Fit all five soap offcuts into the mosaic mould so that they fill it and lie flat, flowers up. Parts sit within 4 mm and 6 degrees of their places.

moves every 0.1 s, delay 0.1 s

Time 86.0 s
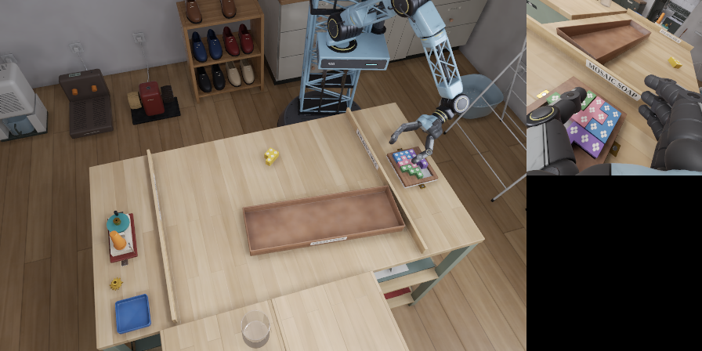C556 R646828505430542443430473566094t500440676i530558678m500558678r470559678e639718598

R443496505494478507500t500508500i500495500m500495500r500496500e475471525
R447497504494480506500t500501500i500495500m500495500r500495500e487476526
R451498504495481504500t500500499r500496500e494480525
R455498503496482503500t500499500i500500499m500500499r500500499e487484518
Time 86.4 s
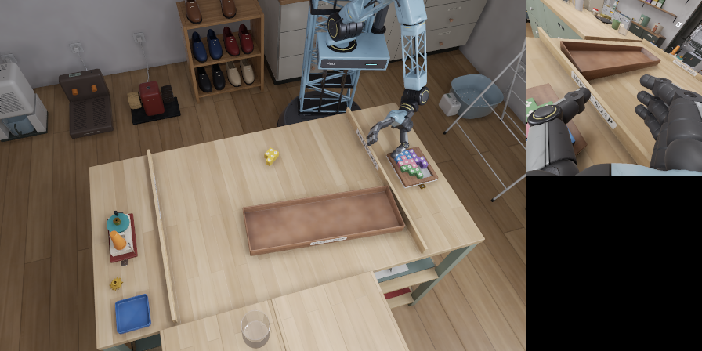C556 R623826507447530421416471545081t500446676i530550678m500550678r470551678e631707608

R457499502497484502500t500504500i500499500m500499500r500500499
R458499502497485502500t500501500r500499500
R460499502497485502500t500501500r500499500
R460499502498484501500
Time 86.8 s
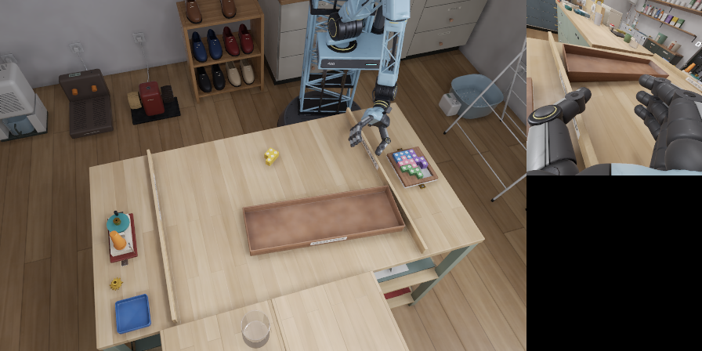C556 R607825508465525410409469527078t500447676i530549678m500549678r470550678e623702611

R459500501498484500500t500502500i500499500m500499500r500499500
R460501502499484500500t500505500i500498500m500498500r500498500
R460501501499484501500t500508499i500496500m500496500r500496500
R460500501500484501500t500501500i500501500m500501500r500499500
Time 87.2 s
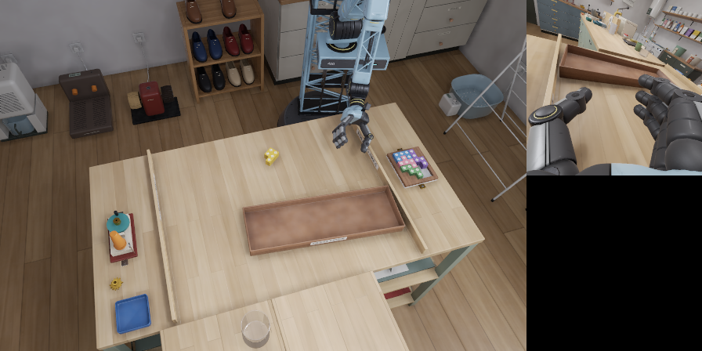C556 R591825508485523404405469507075t500450676i530548678m500548678r470549678e609701611

R459500501500485500500t500498500i500502500m500502500
R460500501501485500500i500502500m500502500
R459501500502484500500r500501500
R458501499503483501500
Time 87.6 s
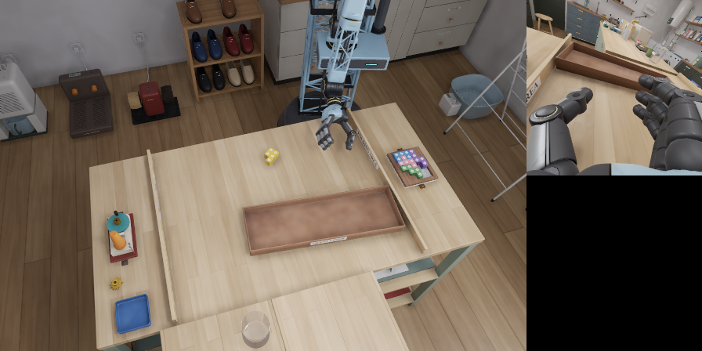C556 R576825509504524403406468488075t500450676i530549678m500549678r470548678e593701611

R457501500503483501500e466503504
R456501500504483502500
R455502500505483502500e474508498
R452502499506482503500e483513489
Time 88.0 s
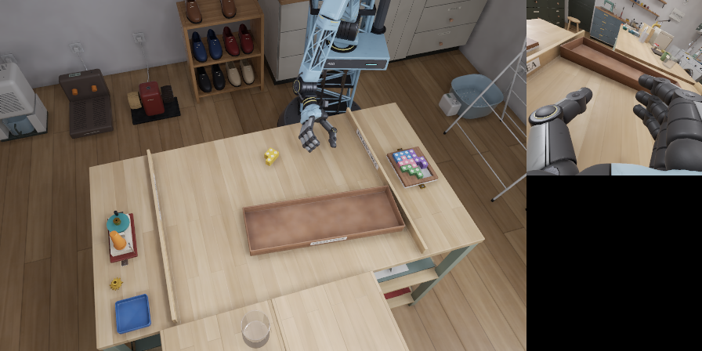C556 R560825510526529408412468465076t500450676i530549678m500549678r470548678e578703611

R451504499507481503500e485517483
R449505499508479505500e479520483
R444506501509479506500e472522484
R442507501511478508500
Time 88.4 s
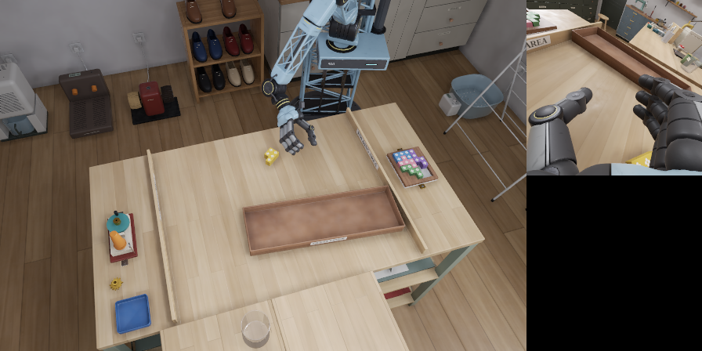C556 R540826510547540421426468440076t500450676i530549678m500549678r470548678e570710605

R443509500512477510500
R449511500511479511500
R457513500509483510500
R471513500506489508500
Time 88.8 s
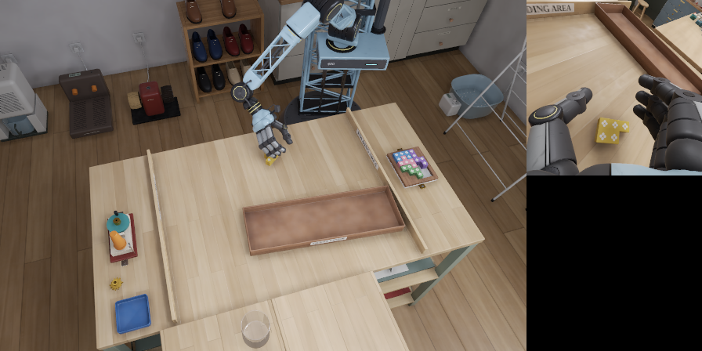C556 R518830511561558445452472417076t500450676i530549678m500549678r470548678e558722597

R482513499504493506500
R491510499502496503500
hold
hold
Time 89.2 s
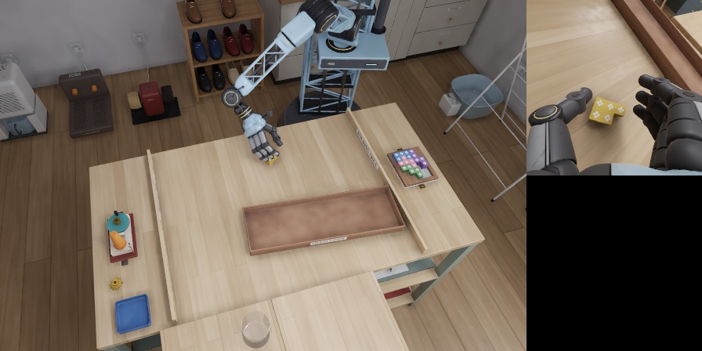C556 R511834511562564454462473411076t500450676i530549678m500549678r470548678e554730592

R501500501
hold
R500503500
R500507498500501500500
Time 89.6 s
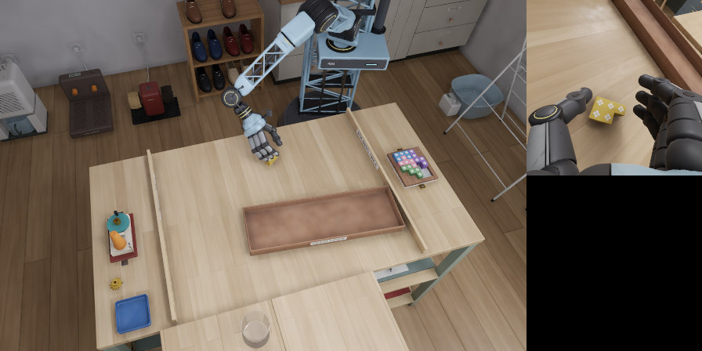C556 R511834511561564454462473411076t500450676i530549678m500549678r470548678e553730592

R500511498
R500513498
R500513499
R500512500
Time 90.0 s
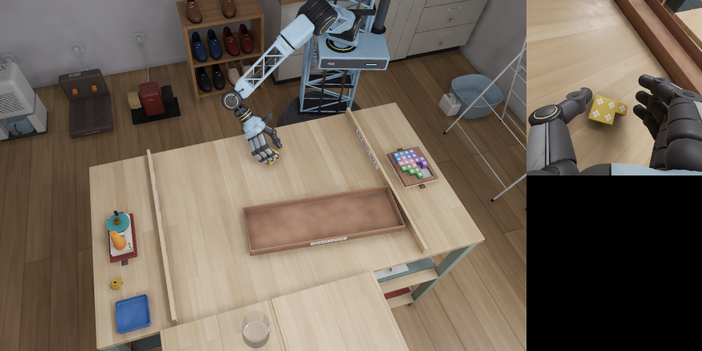C556 R511838510561564454461473412076t500450676i530549678m500549678r470548678e553732591

R500511500t500502500i500498500m500498500r500498500
R500509500i500499500m500499500r500499500
R500507500t500501500
hold
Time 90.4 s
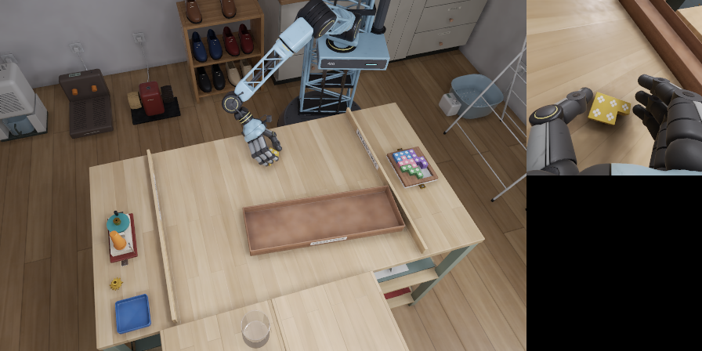C556 R511842510561564454461473412074t500451676i530548678m500548678r470548678e552734590

Rt500504500i500498500m500498500r500498500
Rt500502500
Rt500505500i500495500m500495500r500495500
Rt500507500i500492500m500492500r500492500
Rt500510500i500490500m500490500r500490500
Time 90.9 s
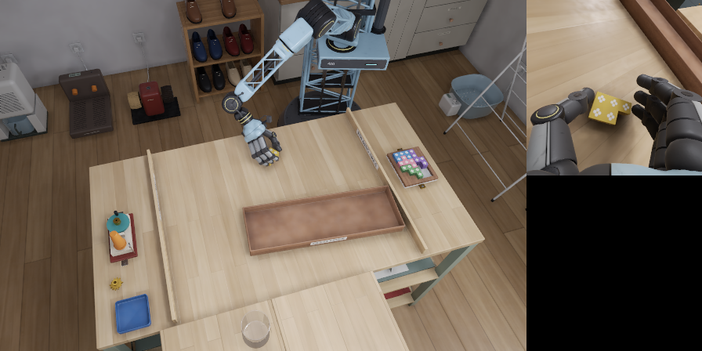C556 R511842510561564454461473412067t500454676i530544678m500544678r470544678e552734590

Rt500501500i500499500m500499500r500499500
Rt500503499i500501499m500501499r500499499
Rt500506498i500500499m500500499r500496499
Rt500508498
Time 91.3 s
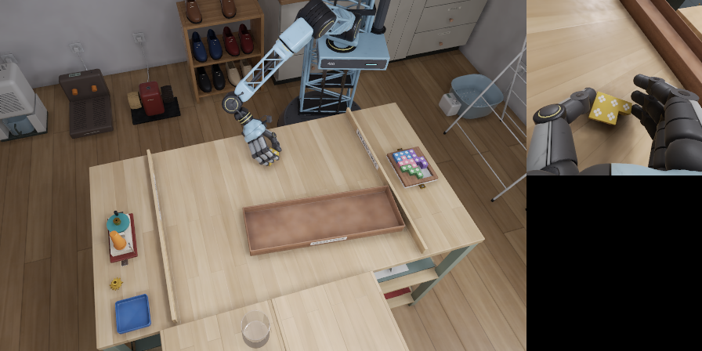C556 R511842510561564454461473412060t500457676i530540678m500540678r470543678e552734590

Rt500509499i500496500m500496500r500493500
Rr500492499
Ri500497500m500497500r500490499
Rt500507499i500498500m500498500r500488499
Ri500498500m500498500
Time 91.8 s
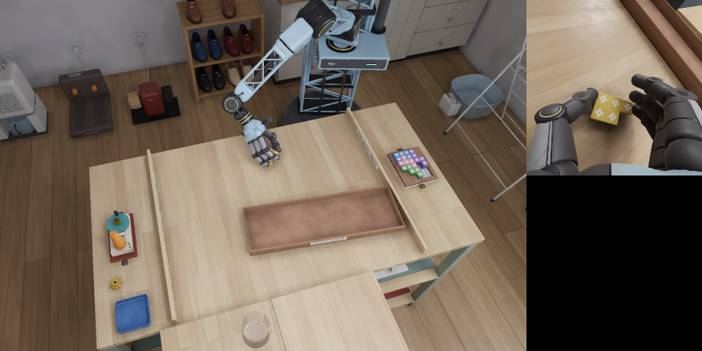C556 R511842510561564454461473412053t500460676i530536677m500536677r470544678e552734590

hold
R501498500t500506499r500491499
R503488500499501499500
R509478499498503498500t500505499i500501500m500501500r500492499
R520475499496509495500
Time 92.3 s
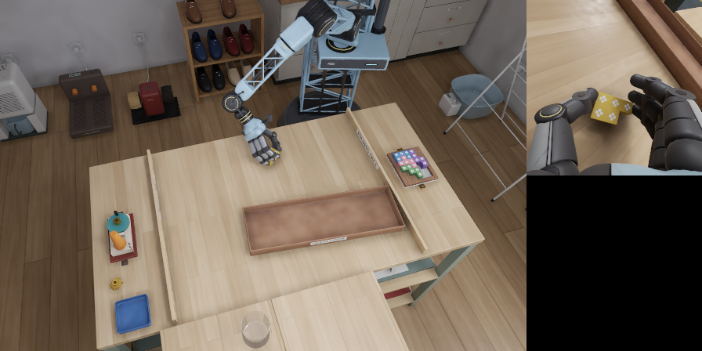C556 R512839510561563452460473412051t500460676i530535677m500535677r470544678e552733590

R534478497493514493500t500504500
R548483496490519491500
R556485494488522490500i500501500m500501500
R559488495488523491500r500491499
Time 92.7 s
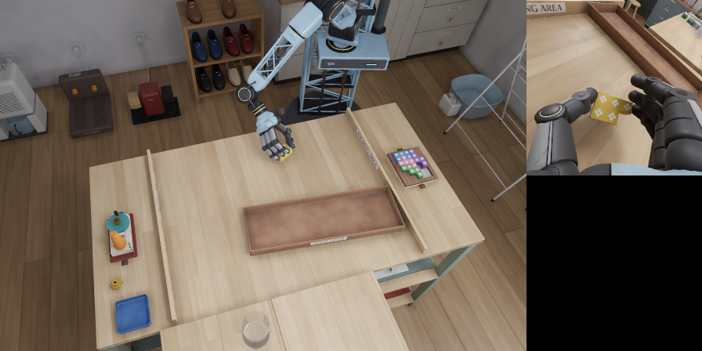C556 R527830508555551434440469426053t500459676i530535677m500535677r470544678e560721597

R557490495489523493500r500492499e529465528
R553493495490521495500e519469530
R548494495492519496500e511475529
R543495496493518497500e516480521
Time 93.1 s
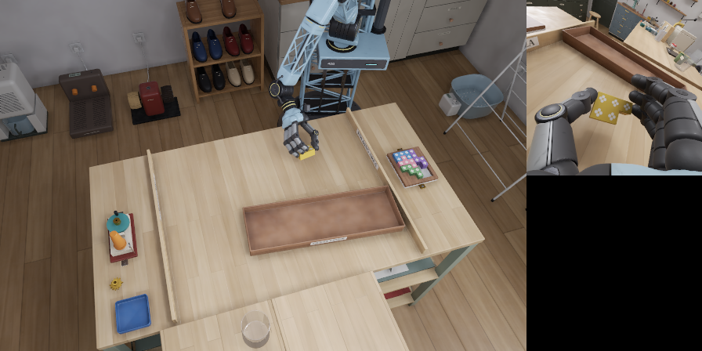C556 R548826505535535413419466453054t500459676i530536677m500536677r470543678e570708607

R543495496494517498500
R543497495495516499500
R540498494496516500500
R538497495496516500500
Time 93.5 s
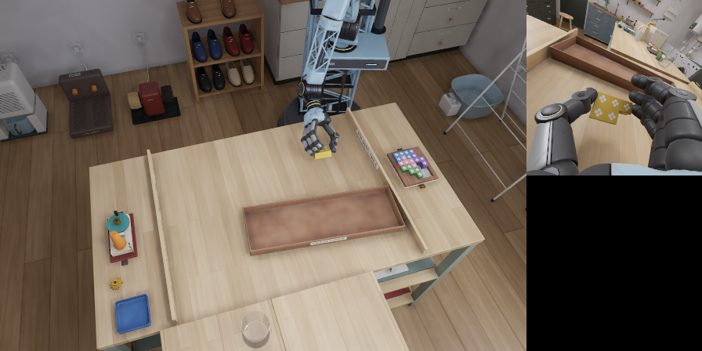C556 R565824504515528405409466475054t500459676i530536677m500536677r470543678e579703611

R539497495496516500500
R538498495497515500500
R538498494498515500500
R538497493498516501500
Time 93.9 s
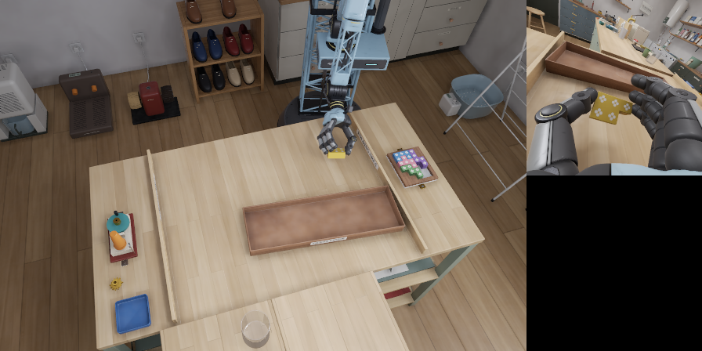C556 R580823502495524403406465496054t500459676i530536677m500536677r470543678e593701610

R539498493499516501500
R540498493500516500500
R539498493500516500500
R539498493501516500500
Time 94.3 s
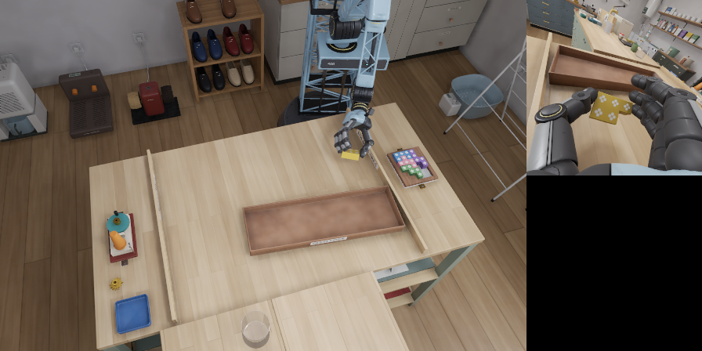C556 R594822500475523406408465516054t500459676i530536677m500536677r470543678e609701610

R540499492501516500500
R539499493502517499500
R541500492502517499500
R542500492503517498500e519509493
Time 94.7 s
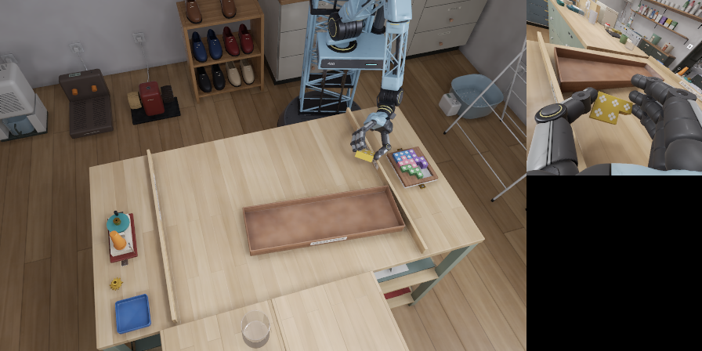C556 R609822498455526415413465535054t500459676i530536677m500536677r470543678e623703609

R545500491504518497500e506513484
R548500490505521495500e499519475
R553502489507523494500e508525473
R555503490507523493500e518529474
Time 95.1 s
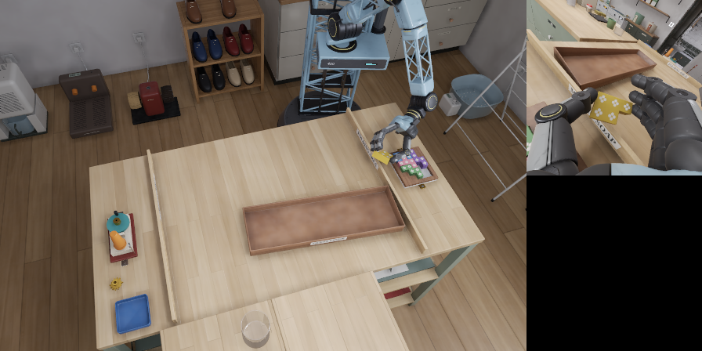C556 R628822495436533431423466554054t500459676i530536677m500536677r470543678e628709603

R554503490507522492500e528530479
R551505490507521490500e529532480
R550506490506520488500
R548508491506520488500
